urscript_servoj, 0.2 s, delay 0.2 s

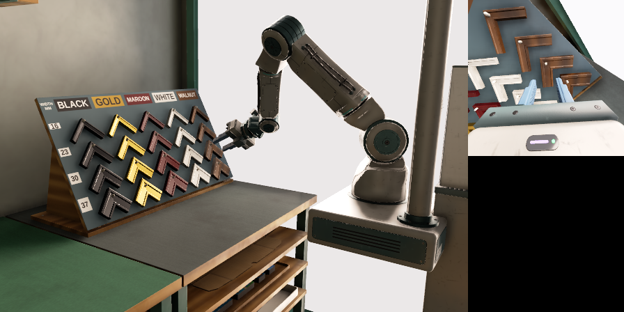R joints -26 43 -49 122 -34 -51 -89, 666 -92 163, 89 2 -46, -31 -72 -62, 40. Torso joints 509. Camera -277 1203 449, 55 -81 -20, -82 -57 1
servoj([-0.4567, 0.7460, -0.8544, 2.1334, -0.6003, -0.8867, -1.5614])
rq_move(163)
set_torso([0.509])

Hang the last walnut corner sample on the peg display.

servoj([-0.5667, 0.5008, -0.9912, 2.3363, -0.7120, -0.8523, -1.6244])
